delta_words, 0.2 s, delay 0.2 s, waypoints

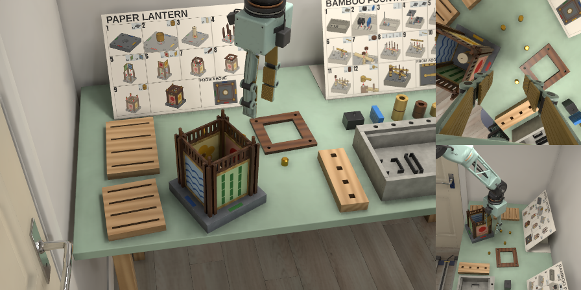R 94 805 1084, -1 100 -2, 57 2 82, 72. Base. Camera 1019, -1 66 75, 100 1 0

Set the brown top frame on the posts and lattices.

R right 50 down 50 away 70 tipaway 1 ccw 26 open 69 B500500500
